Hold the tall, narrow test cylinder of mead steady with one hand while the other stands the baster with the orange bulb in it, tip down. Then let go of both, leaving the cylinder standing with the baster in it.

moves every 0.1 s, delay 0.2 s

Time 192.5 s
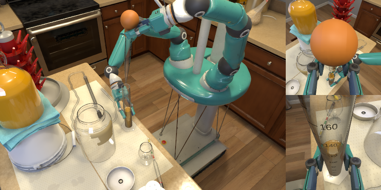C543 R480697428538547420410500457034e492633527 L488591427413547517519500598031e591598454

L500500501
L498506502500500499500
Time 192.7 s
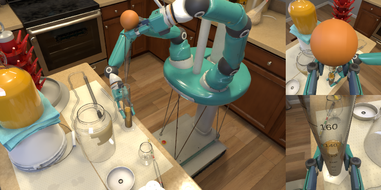C543 R480697428538547420410500457034e492633527 L488591427413547517519500598031e591598453

L495513503500500497500
L492522503499499496500
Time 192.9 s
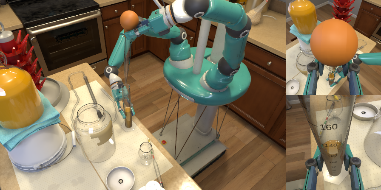C543 R480697428538547420410500457034e492633527 L488592427413547517519500598031e591598453

L490529503499499496500
L491536503499500496500
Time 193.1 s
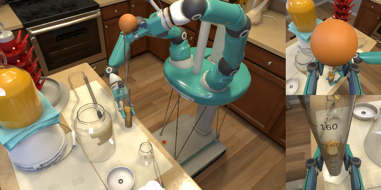C543 R481697428538547420410500457034e492633527 L486596428415549517519499598031e591598453

L492543502499500495500
L495548501499500496500
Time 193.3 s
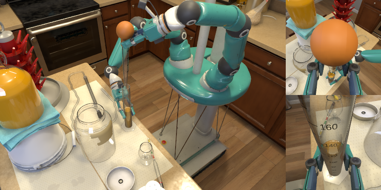C543 R480697428538547420410500457034e492633527 L484603428416552516518500598031e591598454

L498551501
L500552501
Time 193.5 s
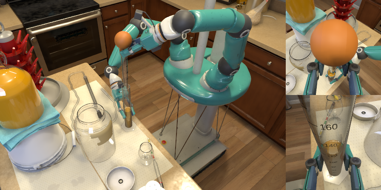C543 R480697428538547420410500457034e492633527 L482613429418555516518500598031e591598453

L502550501
L502546500
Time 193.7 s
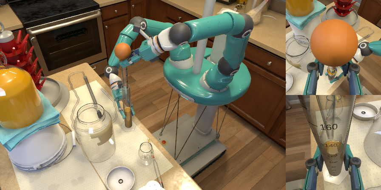C543 R480697428538547420410500457034e492633527 L482625429418555516519500598031e593598453

L501540500
L501530501
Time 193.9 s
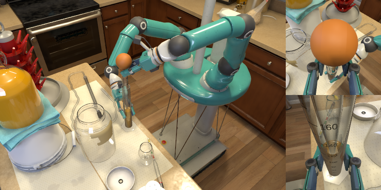C543 R480697428538547420410500457034e492633527 L482636429418555516519500598031e594598452

L501521501
L501513501
